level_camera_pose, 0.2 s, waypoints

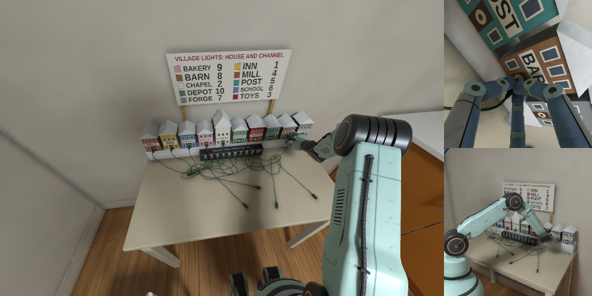R 405 596 674, -15 44 88, 81 -45 37, 2, tips 0 -13 146, 1 0 140, -12 6 146. Base. Camera 1503, 0 71 70, 100 0 0
R601649419485544588581455537002t500500500i500500500m500500500 B500500500

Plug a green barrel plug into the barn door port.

R601649422485544589581455537003t500519489i491495493m519481484
